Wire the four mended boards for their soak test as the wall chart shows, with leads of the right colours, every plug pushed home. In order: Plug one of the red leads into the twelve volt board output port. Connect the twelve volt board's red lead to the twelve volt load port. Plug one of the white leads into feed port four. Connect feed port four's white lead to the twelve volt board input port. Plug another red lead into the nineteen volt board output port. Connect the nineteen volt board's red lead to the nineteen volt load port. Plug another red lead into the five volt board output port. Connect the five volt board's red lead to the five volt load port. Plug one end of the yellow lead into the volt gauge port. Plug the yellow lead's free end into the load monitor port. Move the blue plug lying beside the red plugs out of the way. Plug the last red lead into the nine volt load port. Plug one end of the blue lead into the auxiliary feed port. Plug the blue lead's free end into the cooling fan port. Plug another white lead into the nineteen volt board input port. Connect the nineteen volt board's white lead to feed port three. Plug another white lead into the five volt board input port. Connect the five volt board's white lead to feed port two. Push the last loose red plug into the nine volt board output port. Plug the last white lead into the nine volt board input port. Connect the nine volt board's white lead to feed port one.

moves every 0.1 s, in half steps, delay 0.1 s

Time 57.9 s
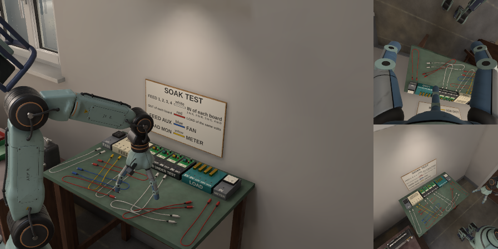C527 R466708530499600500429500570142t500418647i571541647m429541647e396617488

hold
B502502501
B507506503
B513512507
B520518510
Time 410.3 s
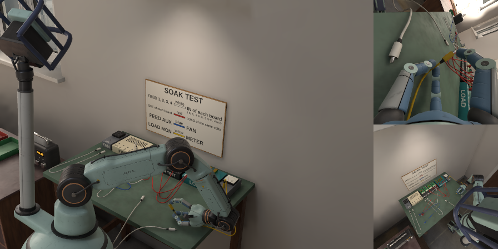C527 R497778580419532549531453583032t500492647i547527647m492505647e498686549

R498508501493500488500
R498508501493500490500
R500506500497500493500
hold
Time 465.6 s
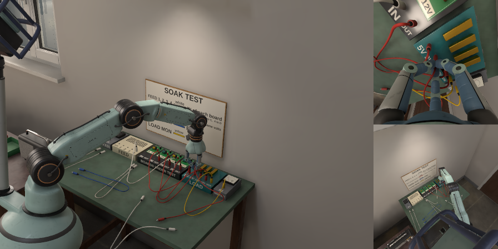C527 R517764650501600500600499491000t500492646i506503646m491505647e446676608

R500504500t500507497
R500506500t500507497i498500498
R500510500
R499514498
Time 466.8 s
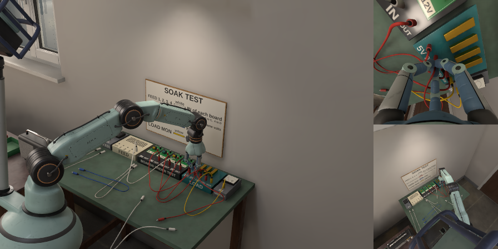C527 R517766650501600500600499491001t500491646i506501646m490503647e446676608

R500518500t500505499i494499498m514495492
hold
R500520500
hold
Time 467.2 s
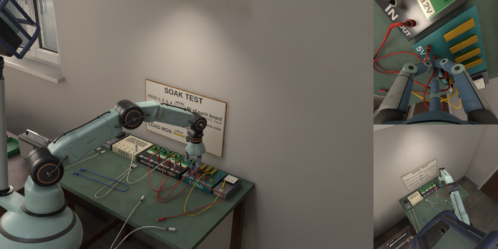C527 R517766650501600500600499491000t500492647i505502646m491504647e446676608

hold
R499520498i500503498m507499496
R499518498t500505497i502505499m510498494
R500504500t500506497i502506499m513497493
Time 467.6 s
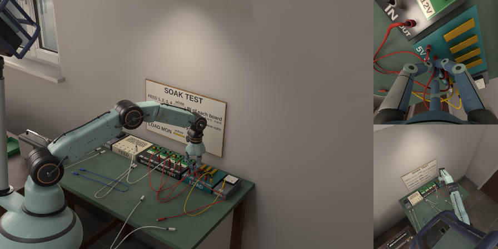C527 R517766650501600500600499491000t500493646i506503646m491505647e446676608

R500492500t500505497i500504499m515495492
R500492500i498500500m514495493
Rt500503499i498497500m512494494
Rt500501500i498496500m507496497
Rt500501500m504497498
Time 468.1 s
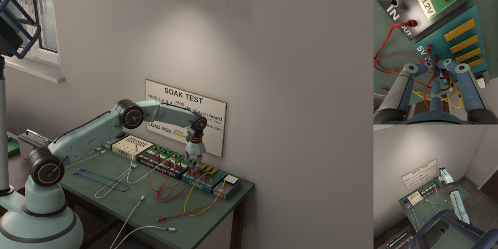C527 R517765650500600500600500491002t500494646i507507646m492506647e446676608

hold
Rt500491500i507502500m493504500
R500498500t500491499
Rt500489500i507503500m493504500
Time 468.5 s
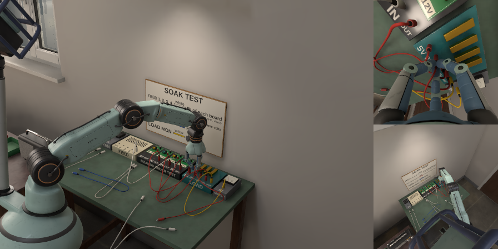C527 R517765650500600500600500491004t500491646i508506646m491505647e446676608

Rt500492501i509505501
Rt500495501i510505502
Ri510506502
Ri510506501
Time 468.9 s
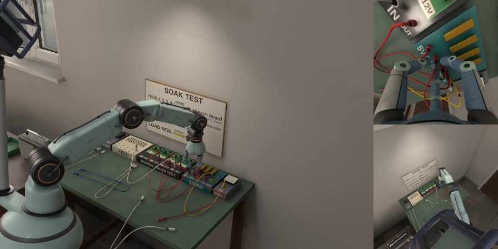C527 R517765650500600500600500491024t500480647i519511647m484509647e446676608

Ri510506501
Ri510506500
Ri510506500
Ri510506499
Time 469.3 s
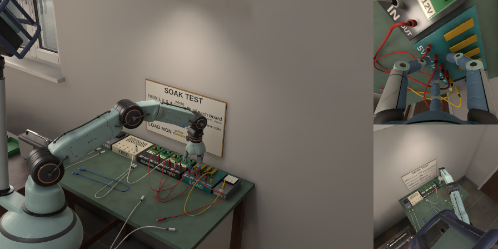C527 R517765650500600500600500491034t500480647i530518648m484509647e446676608

Ri510506499
Ri510506499
R503494503
R509472511
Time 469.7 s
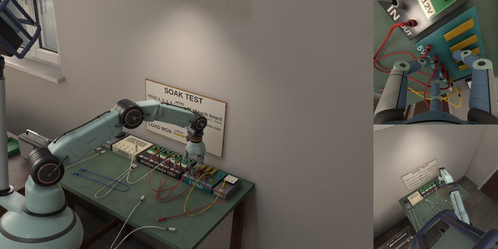C527 R517765650500600500600500491043t500480647i542525647m484509647e446676608

R512450519500498500500
R513434520
R510426513500498500500i501500500
R499424498
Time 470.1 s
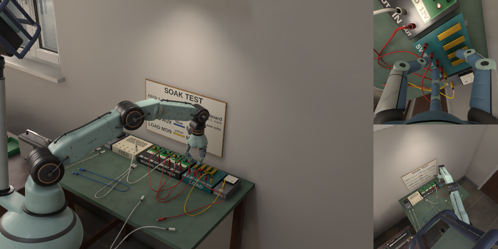C527 R519755654500600500600500492046t500479647i546527647m484509647e446678608

R488430483
R482442473501502502500
R482462473
R489480485500502500500
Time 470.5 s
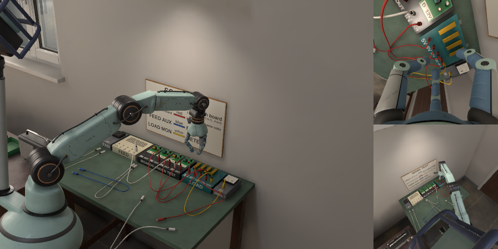C527 R518740651500600500600500492047t500479647i547527647m484509647e444669606

hold
hold
hold
B500501500
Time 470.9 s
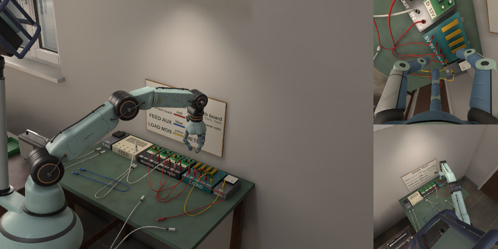C527 R516737649500600500600500491047t500479647i547527647m484509647e442665605

B500506500
B499515500
B499522500
B499527500
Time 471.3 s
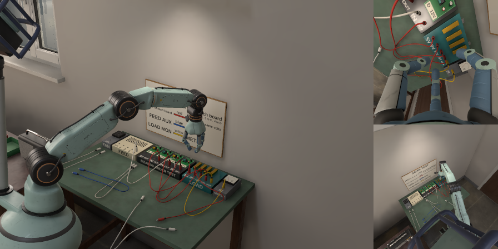C527 R515738650500600500600500491047t500479647i547527647m484509647e440665606

B499526500
B499522500
B499513500
hold
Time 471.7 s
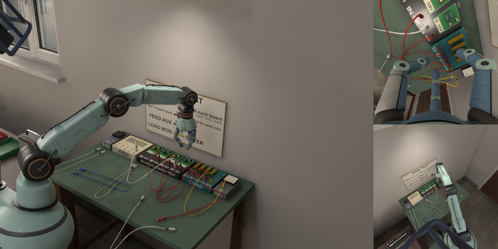C527 R504737657500600500600500491047t500479647i547527647m484509647e430665612

hold
hold
hold
hold
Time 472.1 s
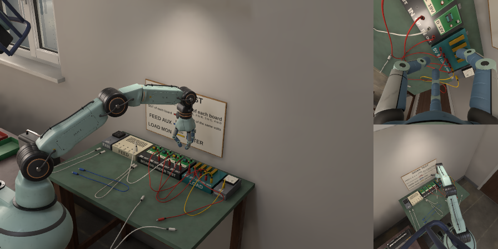C527 R504738657500600500600500491047t500479647i547527647m484509647e429665612

hold
hold
R468502503500490500500
R434506504500480500500
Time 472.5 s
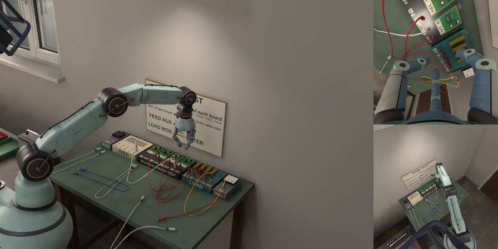C527 R504737657500600500600500491047t500479647i547527647m484509647e429665612

R411504506500474500500
R400506506500468500500
R397506507500464500500
R395508508498464501500
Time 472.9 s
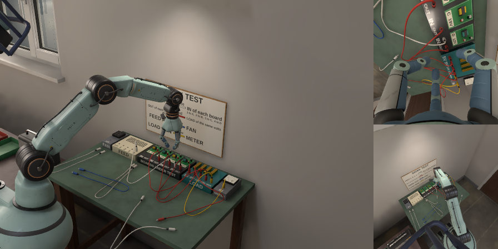C527 R486739658501600500599499510047t500479647i547527647m484509647e417650611

R397508507498464501500
R397508507499462503500
R396508506501460502500
R394508506501460502500
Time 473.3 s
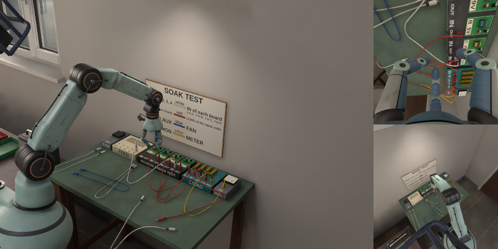C527 R463741660501600500593499538047t500479647i547527647m484509647e404638609

R397508507498460501500
R395508508498458501500
R395508508499456503500
R397508507501456502500
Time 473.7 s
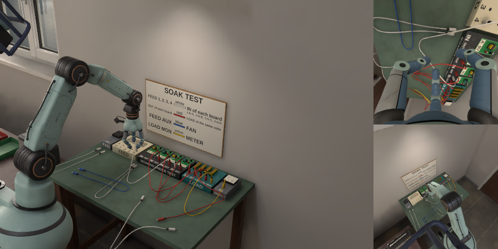C527 R439743661501600500576499565047t500479647i547527647m484509647e392631607

R395508508501454502500
R397508507499454503500
R397508507499452503500
R394508506500450500500
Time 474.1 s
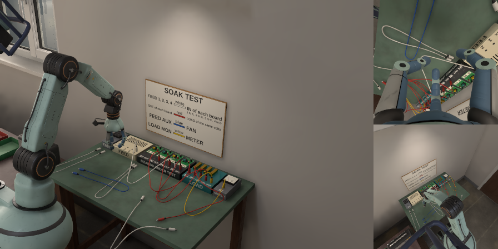C527 R417745663501600500549500587047t500479647i547527647m484509647e383627604

R397508507500450500500
R397514507499450503500
R407536507499452503500
R424558506501456502500
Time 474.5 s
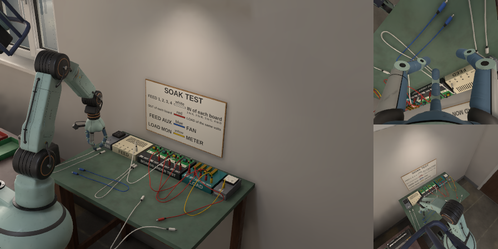C527 R394747665501600500513500599047t500479647i547527647m484509647e376625604

R451582503501464502500
R481592502501474502500
R496588500501486502500
R500568500
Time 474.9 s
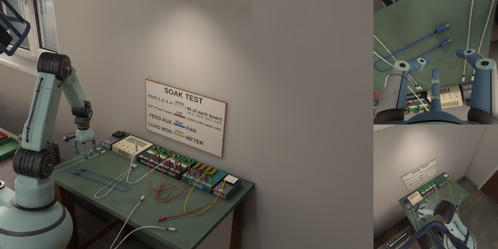C527 R382763665500600500485500599047t500479647i547527647m484509647e375631615

R500538500
hold
hold
hold
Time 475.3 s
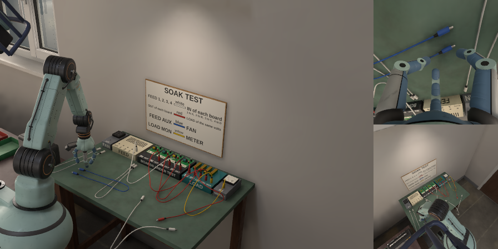C527 R382773665500600500484500599047t500479647i547527647m484509647e377635622

R499518498499500498500
R498536496
R498534496499500498500
R499526498
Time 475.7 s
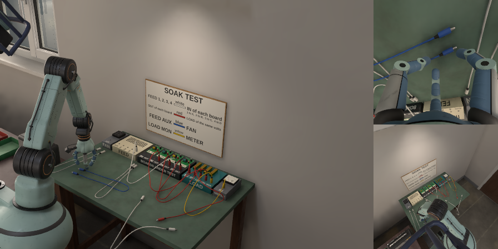C527 R382777665501600500484500599047t500479647i547527647m484509647e377637624

R497516499
R498510501
R498508501
R496508502
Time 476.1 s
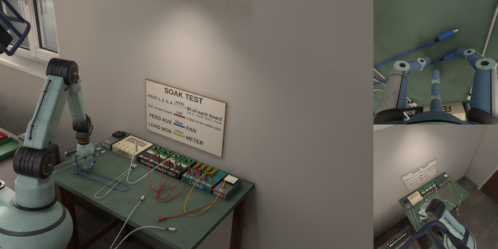C527 R382781665501600500484501599047t500479647i547527647m484509647e377640627

hold
Ri500501499
hold
R500502500
